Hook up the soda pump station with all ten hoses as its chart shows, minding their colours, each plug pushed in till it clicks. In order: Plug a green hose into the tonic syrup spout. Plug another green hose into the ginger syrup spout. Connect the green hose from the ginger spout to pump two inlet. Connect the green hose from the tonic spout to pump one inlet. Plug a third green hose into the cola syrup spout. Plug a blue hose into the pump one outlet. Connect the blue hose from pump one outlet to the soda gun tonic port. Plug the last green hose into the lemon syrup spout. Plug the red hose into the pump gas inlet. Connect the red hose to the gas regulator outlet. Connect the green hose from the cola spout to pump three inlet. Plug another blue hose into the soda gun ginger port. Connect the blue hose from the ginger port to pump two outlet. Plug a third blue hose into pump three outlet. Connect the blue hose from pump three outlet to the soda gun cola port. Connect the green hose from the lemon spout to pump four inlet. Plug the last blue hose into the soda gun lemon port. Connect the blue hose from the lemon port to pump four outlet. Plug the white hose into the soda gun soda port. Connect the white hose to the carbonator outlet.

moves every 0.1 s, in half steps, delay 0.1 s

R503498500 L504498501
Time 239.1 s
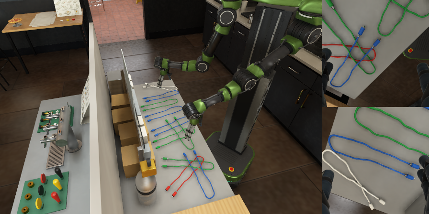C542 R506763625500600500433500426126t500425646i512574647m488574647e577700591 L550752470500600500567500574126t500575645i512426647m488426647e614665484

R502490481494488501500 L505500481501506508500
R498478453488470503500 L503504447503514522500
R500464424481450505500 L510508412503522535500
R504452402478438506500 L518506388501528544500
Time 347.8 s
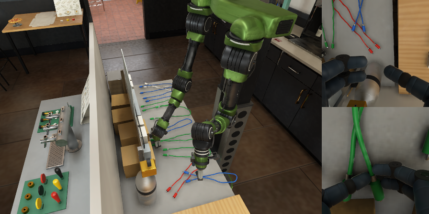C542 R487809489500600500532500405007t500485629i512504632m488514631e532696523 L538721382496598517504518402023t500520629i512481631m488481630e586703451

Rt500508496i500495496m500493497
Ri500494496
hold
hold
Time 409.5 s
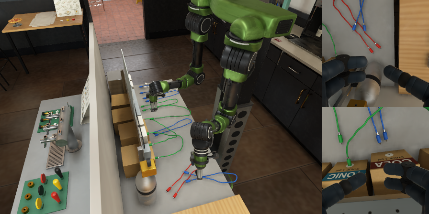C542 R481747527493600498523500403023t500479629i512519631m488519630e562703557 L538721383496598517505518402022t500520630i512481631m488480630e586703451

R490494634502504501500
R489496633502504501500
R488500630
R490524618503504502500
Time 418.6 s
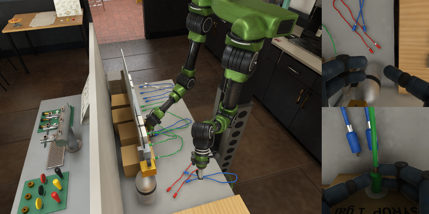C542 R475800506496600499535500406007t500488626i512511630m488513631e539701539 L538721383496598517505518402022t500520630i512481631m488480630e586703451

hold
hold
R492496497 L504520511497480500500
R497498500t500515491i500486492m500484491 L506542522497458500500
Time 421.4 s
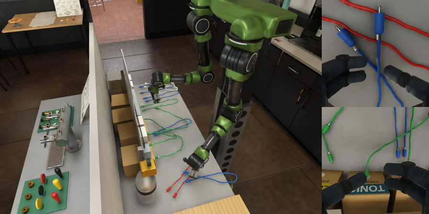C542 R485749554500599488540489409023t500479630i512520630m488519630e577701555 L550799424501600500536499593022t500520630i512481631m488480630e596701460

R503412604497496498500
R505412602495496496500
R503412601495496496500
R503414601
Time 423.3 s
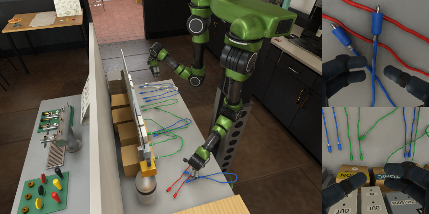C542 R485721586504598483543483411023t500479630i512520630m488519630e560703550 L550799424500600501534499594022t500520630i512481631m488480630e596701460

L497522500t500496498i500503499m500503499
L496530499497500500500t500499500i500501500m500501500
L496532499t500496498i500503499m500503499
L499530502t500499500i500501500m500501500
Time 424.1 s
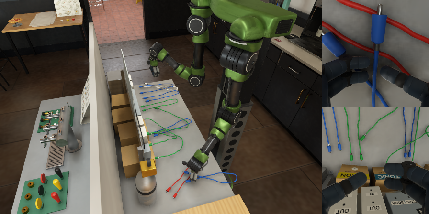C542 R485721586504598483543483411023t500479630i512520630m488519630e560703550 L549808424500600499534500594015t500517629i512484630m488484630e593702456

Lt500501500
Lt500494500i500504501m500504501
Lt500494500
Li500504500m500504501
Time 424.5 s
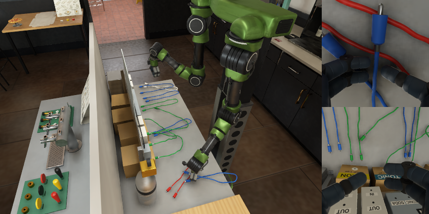C542 R485721586504598483543483411023t500479630i512520630m488519630e561703550 L549809424500600499534501594011t500514630i512486630m488485630e593702456

Lt500494499i500505500m500505500
Lt500495500i500504500m500505500
Lt500495500i500504501m500501500
Lt500499500i500501500
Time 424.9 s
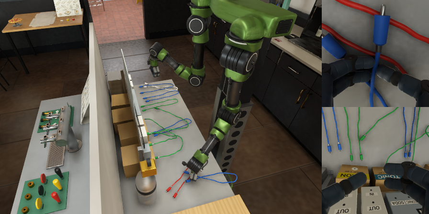C542 R485721586504598483543483411023t500479630i512520630m488519630e561703550 L549809424500600499534501594003t500509630i512490631m488487631e593702456

Lt500496497i500503498m500504498
Lt500493495i500506497m500507497
Lt500491494i500507497m500508497
Li500507497
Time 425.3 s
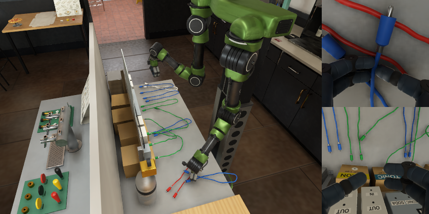C542 R485721586504598483543483411023t500479630i512520630m488519630e561703550 L549809424500600499534501594002t500508629i512491630m488488630e593702456

L504504501
hold
hold
hold
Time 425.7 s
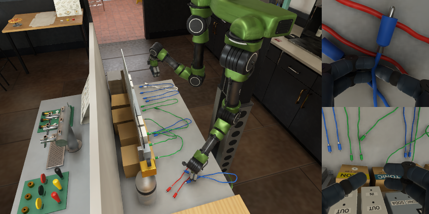C542 R485721586504598483543483411023t500479630i512520630m488519630e560703550 L549809424500600499534501594001t500508629i512491630m488489630e593702456

L499494504503498500500
L494484508503496500500
L483470512502488501500
L469464517500478500500
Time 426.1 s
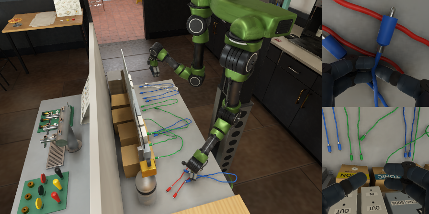C542 R485721586504598483543483411023t500479630i512520630m488519630e560703550 L547806425500600500531500595001t500508629i512491630m488490630e594702457

L455472523500474500500
L442492529500472500500
L443516524502474501500
L455534519502476501500
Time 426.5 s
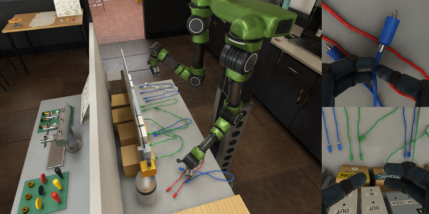C542 R485721586504598483543483411023t500479630i512520630m488519630e560703550 L538804429501600499515501599000t500508629i512491630m488490630e594702454

L474530510
hold
hold
hold
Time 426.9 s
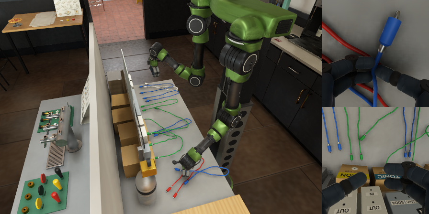C542 R485721586504598483543483411023t500479630i512520630m488519630e560703550 L535808430501600500509500600000t500508629i512491630m488490630e592703452

hold
hold
Li500506497
Lt500497497i500502498m500502499
Lt500506500i500495500m500496500
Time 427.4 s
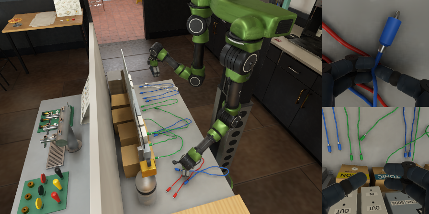C542 R485721586504598483543483411023t500479630i512520630m488519630e561703550 L535808430500600500509500600000t500508629i512491630m488490630e592703452

Lt500512501i500490501m500491501
Lt500512501i500490501m500491501
Lt500511502
Lt500509501i500497500
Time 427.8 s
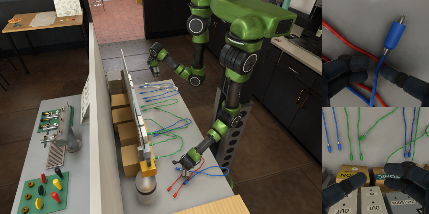C542 R485721586504598483543483411023t500479630i512520630m488519630e560703550 L534808430500600500509500600019t500518628i512481631m488481630e592703452

Lt500507502
L502498501t500506502
L502484501t500504502
L502466501
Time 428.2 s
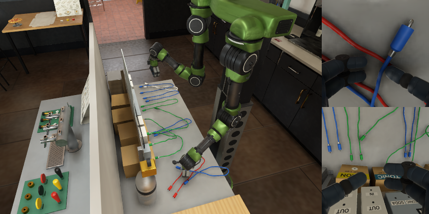C542 R485721586504598483543483411023t500479630i512520630m488519630e560703550 L534807430500600500509500600027t500524630i512480631m488480631e592703452

L503452500t500498500
L503450500t500496499
L503464500
Lt500497500
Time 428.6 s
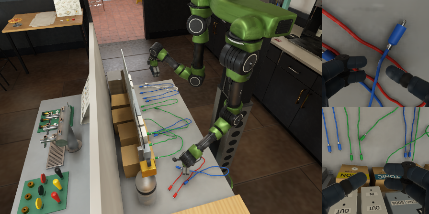C542 R485721586504598483543483411023t500479630i512520630m488519630e560703550 L535799430500600500509500600024t500522630i512480631m488480631e596702455

hold
Lt500499500
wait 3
L501500498
hold
hold
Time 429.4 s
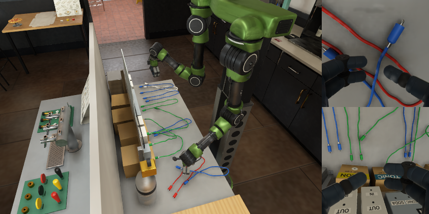C542 R485721586504598483543483411023t500479630i512520630m488519630e560703550 L535799430500600500509500600023t500520630i512480631m488480631e596702455

hold
L500500500500520500500
L498500503500540500500
L495500504498560499500
L495500506498570499500
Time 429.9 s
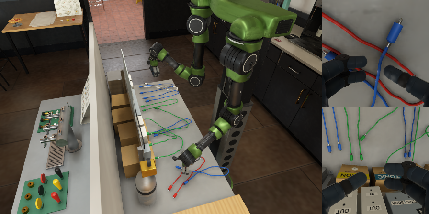C542 R485721586504598483543483411023t500479630i512520630m488519630e560703550 L534799430500600500519500598023t500520630i512480631m488480631e595702454

L494498505498576499500
L495498506500578497500
L495500506500578497500
L495500506500578497500
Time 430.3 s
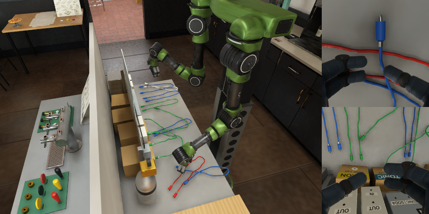C542 R485721586504598483543483411023t500479630i512520630m488519630e560703550 L533799431500600499561501580023t500520630i512480631m488480631e592703450

L495500506498578499500
L494498505498578499500
L495498506498578499500
L495500506498578499500
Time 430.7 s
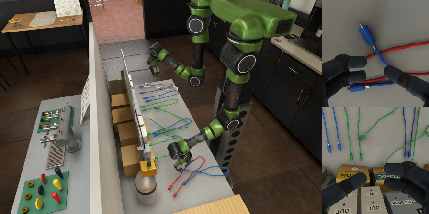C542 R485721586504598483543483411023t500479630i512520630m488519630e560703550 L532799432500600498593500536023t500520630i512480631m488480631e589703447

L495500506498578499500
L495500506497578500500
L495498506497576500500
L495498506499576502500
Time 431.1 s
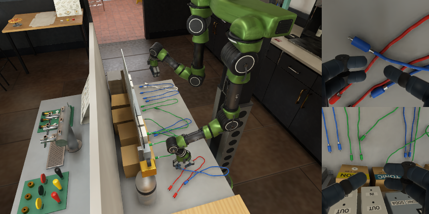C542 R485721586504598483543483411023t500479630i512520630m488519630e561703550 L530799433499600496599500487023t500520630i512480631m488480631e590703446

L496498505499578502500
L496500505499578502500
L495500506499578502500
L495500506499578502500
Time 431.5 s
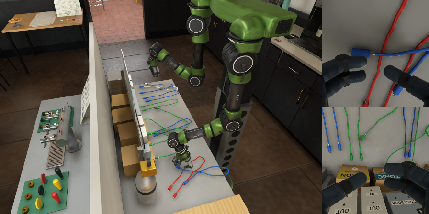C542 R485721586504598483543483411023t500479630i512520630m488519630e560703550 L529799434497600497582500443023t500520630i512480631m488480631e593703445

L495500506498578503500
L496500505498578503500
L496500505499578502500
L495498504499576502500
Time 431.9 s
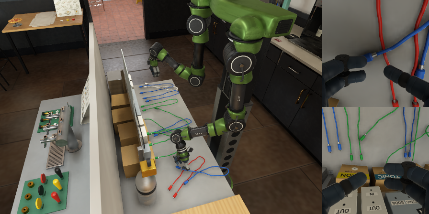C542 R485721586504598483543483411023t500479630i512520630m488519630e560703550 L528799435495600498545500411023t500520630i512480631m488480631e599702443

L496500505500576503500
L495500506499578504500
L496500505500578503500
L495500504500576503500
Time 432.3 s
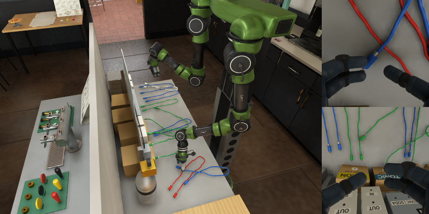C542 R485721586504598483543483411023t500479630i512520630m488519630e560703550 L527799437494600500498500400023t500520630i512480631m488480631e605700441

L495500504500568503500
L498500503500556503500
L499498502500536503500
hold
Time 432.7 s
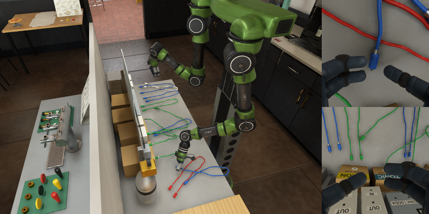C542 R485721586504598483543483411023t500479630i512520630m488519630e560703550 L526799437494600503459500409023t500520630i512480631m488480631e610699441

hold
hold
L502520501
L502538501500500503500
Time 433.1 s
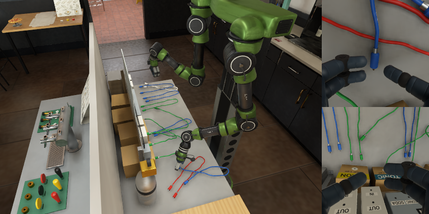C542 R485721586504598483543483411023t500479630i512520630m488519630e560703550 L526799437493600504455500411023t500520630i512480631m488480631e610699441

L502546501
L501540498
L500534500
L500528500
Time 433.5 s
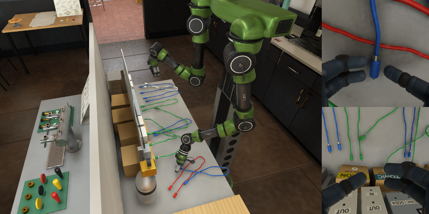C542 R485721586504598483543483411023t500479630i512520630m488519630e561703550 L526807437492600504455500411023t500520630i512480631m488480631e606700442

hold
hold
L503506500t500496501i500505500m500505500
hold
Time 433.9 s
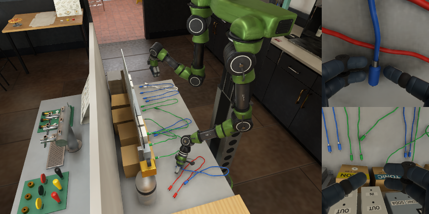C542 R485721586504598483543483411023t500479630i512520630m488519630e561703550 L526809437492600504455500411022t500520629i512481630m488480631e605700442

Lt500496501m500505500
Lt500496501i500504501m500505500
Lt500499501i500504501m500502500
Lt500502501i500504501m500499500
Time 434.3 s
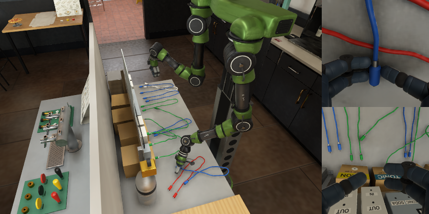C542 R485721586504598483543483411023t500479630i512520630m488519630e561703550 L525809437492600503455499411011t500515629i512486630m488485631e605700442

Lt500498499i500502499m500503498
Lt500490494i500506496m500509495
Lt500483489i500511493m500515492
Lt500482488i500512493m500515492
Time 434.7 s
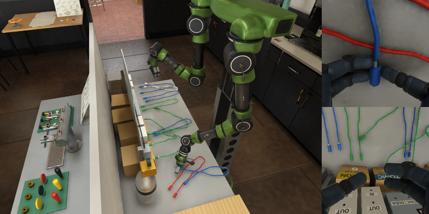C542 R485721586504598483543483411023t500479630i512520630m488519630e561703550 L526809437492600504455500411009t500514627i512488629m488486630e605700442

Lt500484489
hold
hold
L503492500
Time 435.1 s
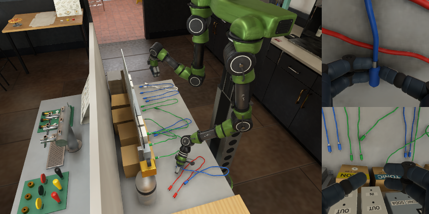C542 R485721586504598483543483411023t500479630i512520630m488519630e560703550 L526809437492600504455500411008t500512626i512489629m488487630e605700442

L503480500
L502462501
L500446503500496500500
L501418506501488498500
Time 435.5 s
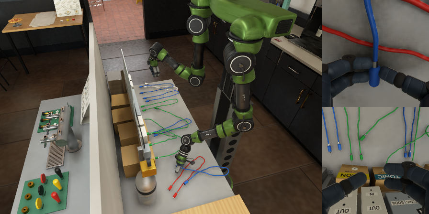C542 R485721586504598483543483411023t500479630i512520630m488519630e560703550 L526805438492600504455500411008t500512626i512488629m488486630e608699441

L500392510504480498500
L500374513507474498500
L499366514507474498500
L499364514506474499500
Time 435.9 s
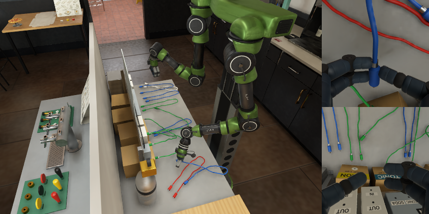C542 R485721586504598483543483411023t500479630i512520630m488519630e560703550 L526786439492600505467502406008t500512626i512488629m488486630e615697439

L499364514504474498500
L499366514507472498500
L496366515507472498500
L481374521507470498500
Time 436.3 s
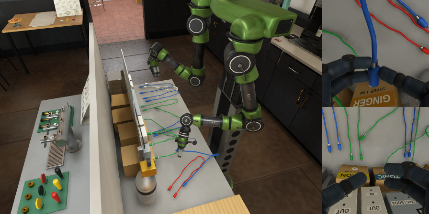C542 R485721586504598483543483411023t500479630i512520630m488519630e560703550 L525762442492599507483506402007t500511625i512488630m488486631e617696438

L459386527507466498500
L425424535508466499500
L395462541507468500500
L379494543507470500500
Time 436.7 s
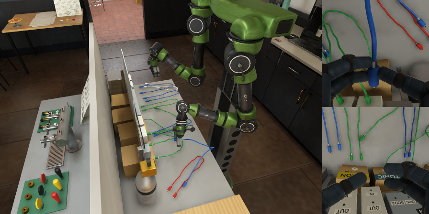C542 R486721586504598483543483411023t500479630i512520630m488519630e561703550 L516744447490599510503510401007t500511625i512488630m488486631e601701440

L377510539506472499500
L393514524506480499500
L414514510503488500500
L441512498t500487492i500514491
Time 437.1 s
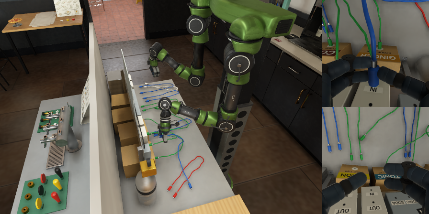C542 R485722586504598483543483411023t500479630i512520630m488519630e561703550 L495746452489599511518513403007t500511625i512488630m488486631e580703445

L459510494
L478506493
hold
hold
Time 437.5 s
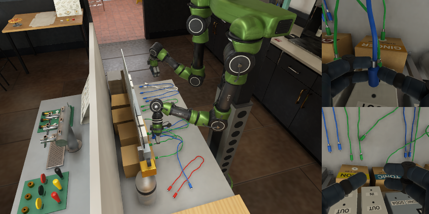C542 R485721586504598483543483411023t500479630i512520630m488519630e561703549 L487747452488599512519514403007t500511625i512488630m488486631e574703446

hold
L492496497501502498500
L483496492501504496500
L480496493
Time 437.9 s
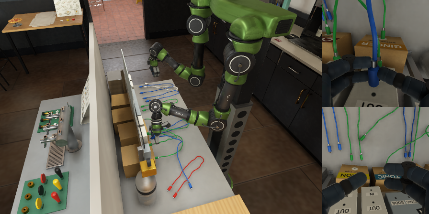C542 R485721586504598483543483411023t500479630i512520630m488519630e561703549 L487747451489599512519514403007t500511625i512488630m488486631e574703446

L484498495
L485498496
L484498495500500500500
L482498494
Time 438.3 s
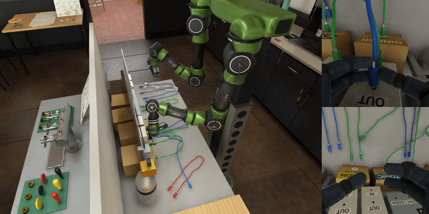C542 R485721586504598483543483411023t500479630i512520630m488519630e561703549 L482747450491599512518514403007t500511625i512488630m488486631e569703447

L480498493
L475496493
L470496492
L472496494
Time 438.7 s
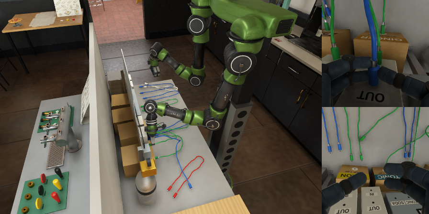C542 R486721586504598483543483411023t500479630i512520630m488519630e561703550 L481747450491599512518514402007t500511625i512488630m488486631e566702447

hold
hold
L482496494
hold
L484496495
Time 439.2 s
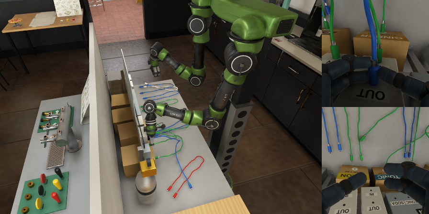C542 R486721586504598483543483411023t500479630i512520630m488519630e561703550 L480747449491599512517514402007t500511625i512488630m488486631e566702447

L490496497
L496498499i500514492
L498498499t500492496i500509494m500511493
Lt500501501i500500498m500502497
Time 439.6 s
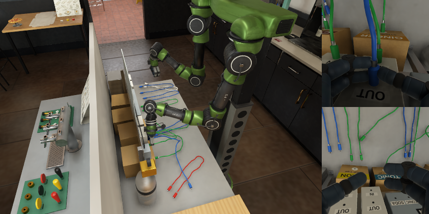C542 R485721586504598483543483411023t500479630i512520630m488519630e560703550 L480747449491599512518514402007t500511625i512487630m488486631e566702447

Lt500509504i500494500m500496499
Lt500510504i500494500m500495499
Lt500509504i500494501
Lt500504502
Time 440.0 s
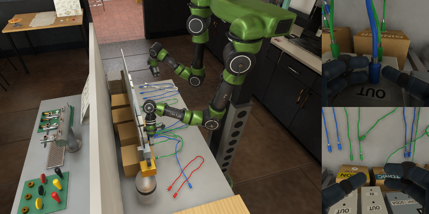C542 R485722586504598483543483411023t500479630i512520630m488519630e560703550 L479747449491599512518514403022t500520629i512481631m488481630e566702447

Lt500500501i500499500
Lt500499500
hold
hold
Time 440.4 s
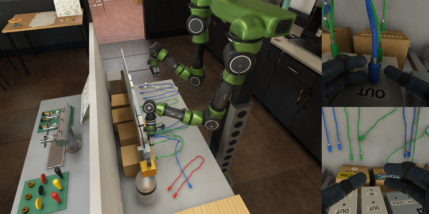C542 R485721586504598483543483411023t500479630i512520630m488519630e561703549 L480747449491599512518514403023t500521630i512480631m488480630e566702447

hold
Lm500501500
hold
L503496500
L502480497
L508464496
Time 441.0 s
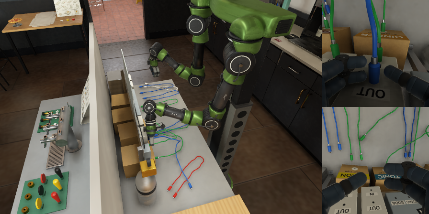C542 R485721586504598483543483411023t500479630i512520630m488519630e561703549 L480747449491599512518514403023t500521630i512480631m488481630e566702447

L537450498501504506500
L568446500500504513500
L588458484501488521500
L592476462503466525500
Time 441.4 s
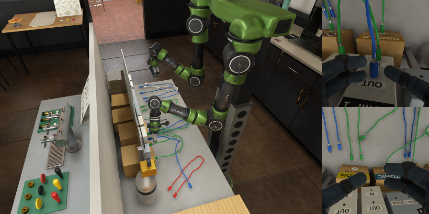C542 R485722586504598483543483411023t500479630i512520630m488519630e561703549 L488737449484598512517515403023t500521630i512480631m488481630e577703446

L592492440505446526500
L587500426508434526500
L573500418508428526500
L557496413506424525500
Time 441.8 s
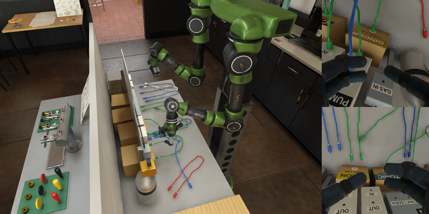C542 R485721586504598483543483411023t500479630i512520630m488519630e560703550 L504736437464593506548524416023t500521630i512480631m488481630e598702444

L542492409505424524500
L534492407503424522500
L532490409503424522500
L539488414500424523500
